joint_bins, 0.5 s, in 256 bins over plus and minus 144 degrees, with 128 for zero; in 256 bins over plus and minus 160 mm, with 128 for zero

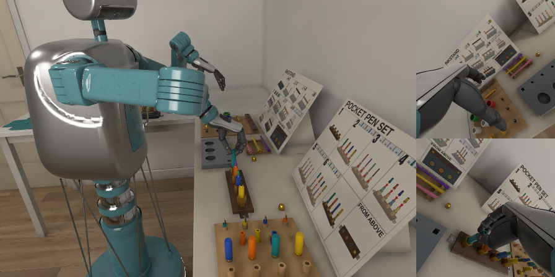R joints 98 32 -110 124 -142 86 -69, 470 -114 95, 7 -1 -100, 98 -16 7, 3, tips 15 37 123, 23 53 125, 7 56 125. L joints 51 48 -24 143 52 -115 56, 409 238 225, 0 0 -100, -100 0 0, 96, tips 15 12 123, 21 -106 124, 4 -106 125. Torso joints 286. Base. Camera 388 -909 492, 0 92 -40, 100 -3 -7

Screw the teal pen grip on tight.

132 109 125 105 160 143 167 0 128 128 128 128 128 128 128 128 128 128 128 128 128 128 128 128 255 128 128 128 128 128 128 128 128 128 127 128 128 128
